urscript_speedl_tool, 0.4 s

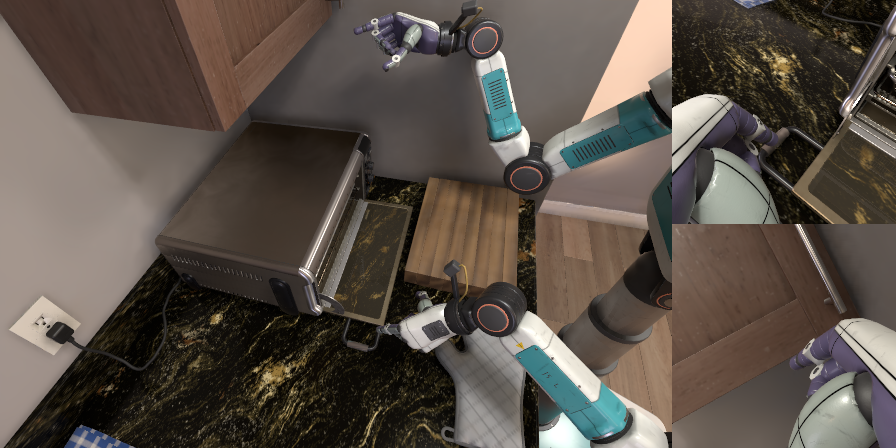R 46 308 754, -87 22 -44, -49 -31 81, 65, tips 15 -10 122, 16 103 119, 6 36 87, -9 31 79, -18 32 71. L 70 697 361, -29 70 66, 80 -20 56, 65, tips 15 10 122, 16 -103 119, 6 -36 87, -9 -31 78, -19 -32 70. Camera 792, -7 74 67, 100 9 0

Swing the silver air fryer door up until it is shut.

speedl(in_tool([0.000, 0.000, 0.000, 0.00, 0.00, 0.00]), a=5) # right
rq_move(77) # right
set_thumb([0.000, 0.000, 0.000]) # right
set_index([0.000, 0.000, 0.000]) # right
set_middle([0.000, 0.000, 0.000]) # right
set_ring([0.000, 0.000, 0.000]) # right
set_little([0.000, 0.000, 0.000]) # right
speedl(in_tool([-0.060, 0.103, 0.086, 0.13, -0.01, 0.02]), a=5) # left
rq_move(78) # left
set_thumb([0.000, 0.000, 0.000]) # left
set_index([0.000, 0.000, 0.000]) # left
set_middle([0.000, 0.000, 0.000]) # left
set_ring([0.000, 0.000, 0.000]) # left
set_little([0.000, 0.000, 0.000]) # left
